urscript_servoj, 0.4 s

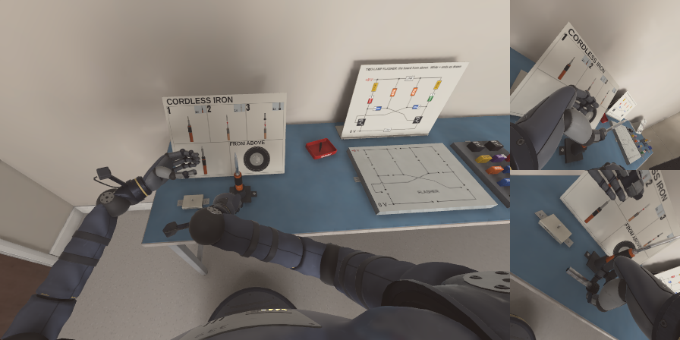R joints 22 1 -65 109 -20 -113 55, 388 29 63, -2 -22 -98, 100 -5 -1, 9, tips 15 31 124, 16 64 125, 7 45 63, -10 41 57, -22 41 52. L joints 7 35 -16 100 119 -38 9, 506 117 196, -8 -100 0, -100 8 1, 44, tips 15 -18 125, 21 -77 126, 4 -76 125, -13 -77 122, -27 -78 109. Torso joints 757. Base. Head -8 53. Camera 123 -10 641, 60 -9 -80, -14 -99 0
servoj([0.3831, 0.0099, -1.1379, 1.9102, -0.3437, -1.9645, 0.9515]) # right
rq_move(232) # right
set_thumb([0.015, 0.031, 0.124]) # right
set_index([0.016, 0.064, 0.125]) # right
set_middle([0.007, 0.045, 0.063]) # right
set_ring([-0.010, 0.041, 0.057]) # right
set_little([-0.022, 0.041, 0.052]) # right
servoj([0.1148, 0.6113, -0.2857, 1.7481, 2.0716, -0.6717, 0.1600]) # left
rq_move(139) # left
set_thumb([0.015, -0.018, 0.125]) # left
set_index([0.021, -0.077, 0.126]) # left
set_middle([0.004, -0.076, 0.125]) # left
set_ring([-0.013, -0.077, 0.122]) # left
set_little([-0.027, -0.078, 0.109]) # left
set_torso([0.757])
set_base([0.000, 0.000, 0.0000])
set_head([-0.1419, 0.9198])

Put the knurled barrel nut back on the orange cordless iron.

servoj([0.2902, 0.1686, -0.9471, 2.1548, -0.1660, -1.7785, 0.9651]) # right
rq_move(255) # right
set_thumb([0.016, 0.046, 0.119]) # right
set_index([0.018, 0.049, 0.120]) # right
set_ring([-0.010, 0.043, 0.056]) # right
set_little([-0.021, 0.042, 0.051]) # right
servoj([0.1155, 0.6115, -0.2868, 1.7483, 2.0706, -0.6707, 0.1610]) # left
rq_move(138) # left
set_thumb([0.015, -0.017, 0.125]) # left
set_index([0.021, -0.076, 0.125]) # left
set_middle([0.003, -0.076, 0.126]) # left
set_ring([-0.013, -0.076, 0.122]) # left
set_little([-0.028, -0.079, 0.109]) # left
set_base([0.000, 0.000, -0.0003])
set_head([-0.1406, 0.9180])
